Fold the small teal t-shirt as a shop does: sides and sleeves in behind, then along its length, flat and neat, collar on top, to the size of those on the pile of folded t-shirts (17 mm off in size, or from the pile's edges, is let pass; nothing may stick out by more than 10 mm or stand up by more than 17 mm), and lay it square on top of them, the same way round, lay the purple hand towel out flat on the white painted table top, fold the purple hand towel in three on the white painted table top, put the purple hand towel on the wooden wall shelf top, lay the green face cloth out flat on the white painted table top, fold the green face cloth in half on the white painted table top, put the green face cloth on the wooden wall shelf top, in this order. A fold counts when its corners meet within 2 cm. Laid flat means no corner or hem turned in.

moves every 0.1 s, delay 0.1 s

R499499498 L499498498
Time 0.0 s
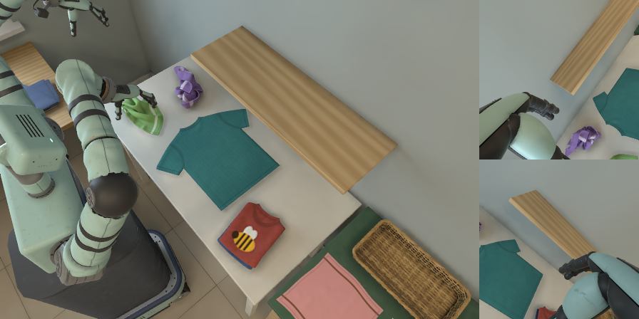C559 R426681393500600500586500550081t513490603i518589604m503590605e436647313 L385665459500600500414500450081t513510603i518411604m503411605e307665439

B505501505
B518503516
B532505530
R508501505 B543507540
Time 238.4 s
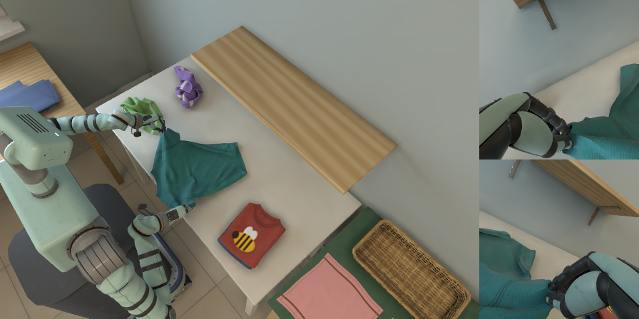C559 R447798366524587543589463526000t515536603i519547606m507543605e436786271 L414798461539592494438521425000t512466605i518456605m503458605e308774445

hold
hold
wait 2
R500502498 L500501500
R501505497501500500500 L499504501500500499500
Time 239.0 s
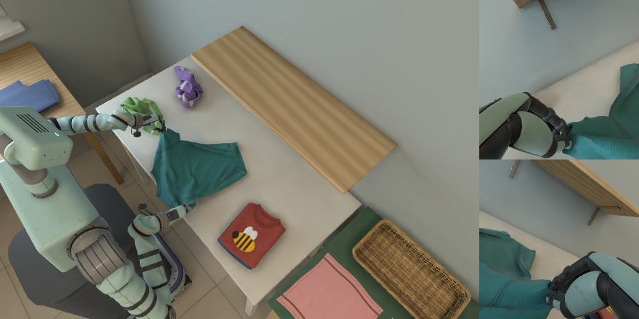C559 R447798366523587542589463527000t515536603i519547606m507543605e436786271 L414798461539592494438521425000t512466605i518456605m503458605e308774444

R502507495 L499507503
R502510494501500500500 L499509504500501498500
R502512494e507492491 L499511505
R502512493501499500500 L498511505500500498500
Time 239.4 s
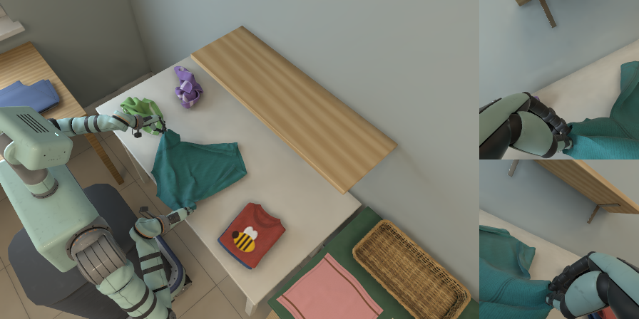C559 R448802365524587543589463526000t515536603i519547606m507543605e437784268 L414802462540591493438522425000t512466605i518456605m503458605e307774443

R502511494502499500500 L499511505500500498500
R502511494 L499510505
R502508495501500500500 L499508504500500499500t506464478
R501505496 L499505502
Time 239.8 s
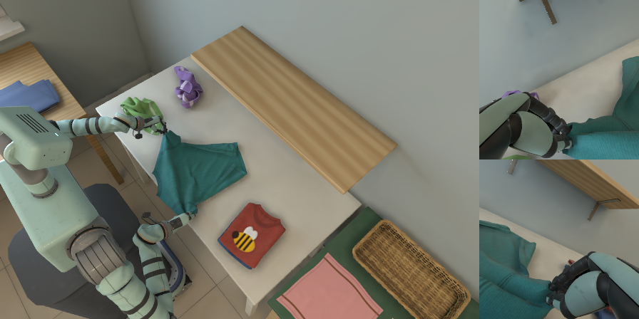C559 R449808362523586545589462526000t515536603i519547606m507543605e439780264 L413808465542590493438523425000t512466605i518456605m503458605e306775442

R500502498 L499502501501500499500
hold
hold
L500498499
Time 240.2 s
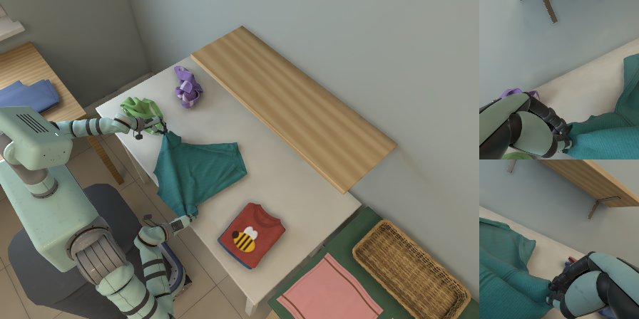C559 R450809362523586546589462526000t515536603i519547606m507543605e439780264 L413809466543590493438524425000t512466605i518456605m503458605e306776441

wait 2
R498494501
R497489503499499500500
R497484506497498500500
R496481509496498500500e503507514
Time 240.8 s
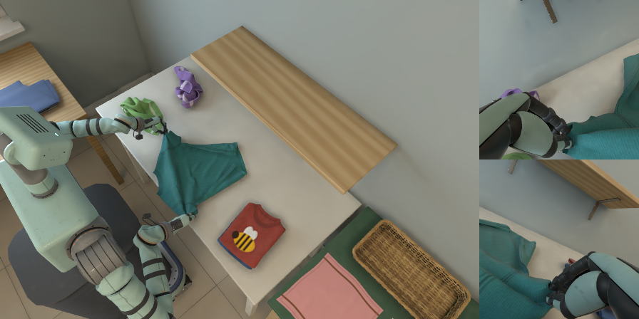C559 R449806363523587545589463527000t515536603i519547606m507543605e439781266 L413809466543590493438524425000t512466605i518456605m503458605e306776441

R495480510496497500500
R494480512497497500500
R494481513497497500500
R494482514496497500500e484518524
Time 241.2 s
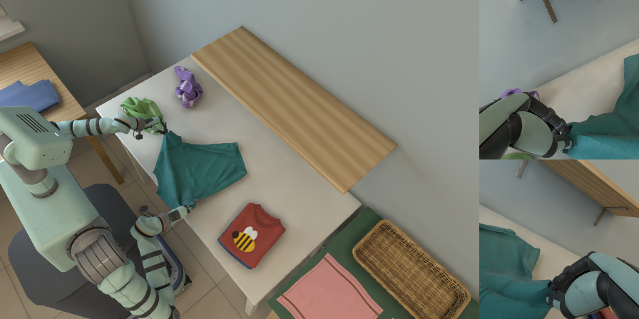C559 R447798368521589541588465533000t515536603i519547606m507543605e439786274 L413809466543590493438524425000t512466605i518456605m503458605e306776441

R494484515496496499500e475520524
R493484516497495498500e480516525
R493484517497495498500
R493485518497495497500
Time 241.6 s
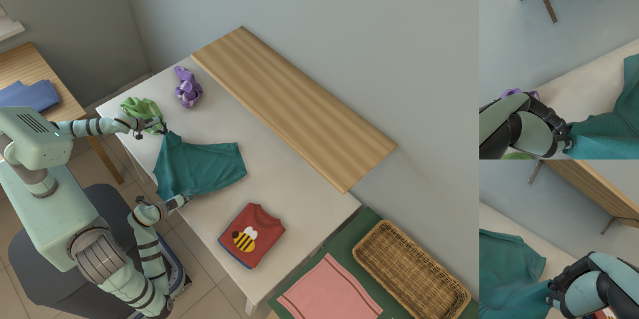C559 R444791375519591536585466541000t515536603i519547606m507543605e431793286 L413809466543590493438524425000t512466605i518456605m503458605e306776441

R493487520497494497500
R492489520496494498500
R492491520496494498500e501501529
R492494520497494498500e504499526
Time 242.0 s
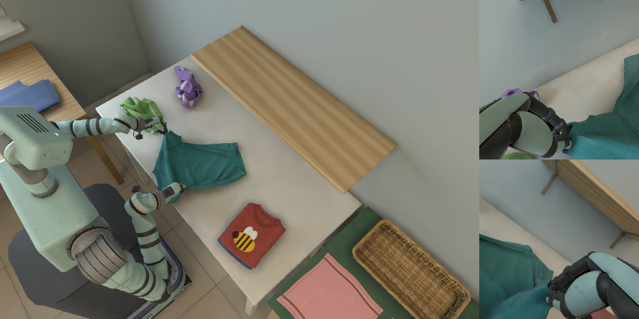C559 R441786384520593532579465550000t515536603i519547606m507543604e430795299 L413809466543590493438524425000t512466605i518456605m503458605e306776441

R492497520497494498500e504499524
R492499520497494498500e504498522
R492501521496493498500e505496521
R492503521496493498500e505496520
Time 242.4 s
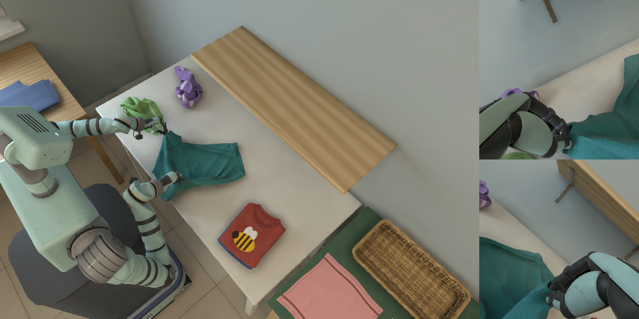C559 R437786394520594529573466559000t515536603i518547606m507543604e431794309 L413809466543590493438524425000t512466605i518456605m503458605e306776441

R493504521496494498500e506495519
R493505521496494499500
R493506519496493498500
R493507518497493498500
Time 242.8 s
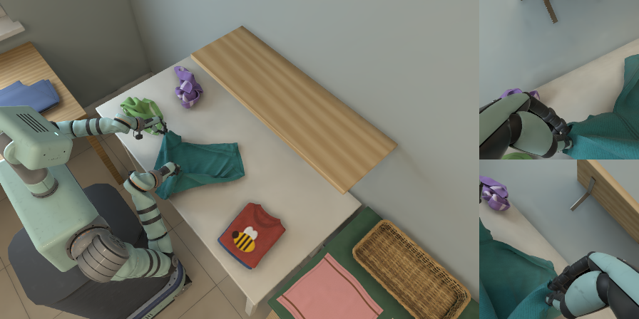C559 R434789403521595524566468568000t515536603i518547606m507543604e433792317 L413809466543590493438524425000t512466605i518456605m503458605e306776441

R494509517497493498500
R494512515496493498500
R495514515496494498500
R495516514496493498500e511492511
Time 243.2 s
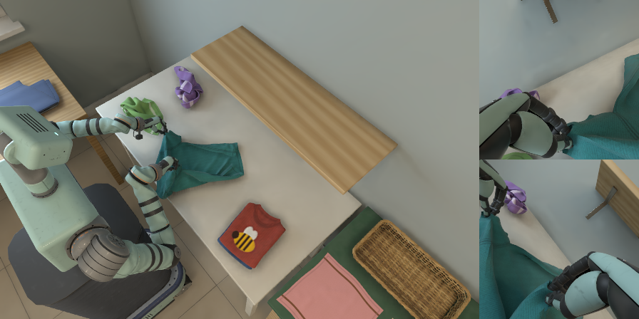C559 R431794411522595520558471576000t515536603i518547606m507543604e436790323 L413809466543590493438524425000t512466605i518456605m503458605e306776441

R495517513495493498500e511492510
R496516512495493498500e509493510
R496516511495494499500e507493510
R497516509495494499500
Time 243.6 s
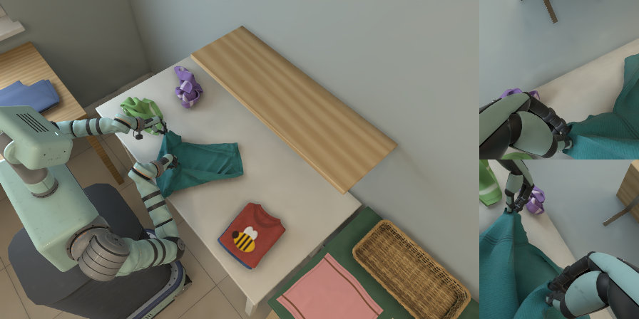C559 R429802417524596515549475584000t515536603i518547606m507543604e440786327 L413809466543590493438524425000t512466605i518456605m503458605e306776441

R498512507497495498500
R498508504498496499500
R499504501
hold
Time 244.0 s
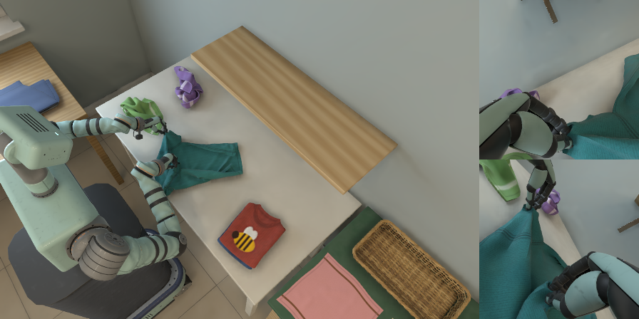C559 R428808420525596512543479588000t515536603i518547606m507543604e441785329 L413809466543590493438524425000t512466605i518456605m503458605e306776441

R500499499500500500500
hold
hold
hold
R500493496501501501500
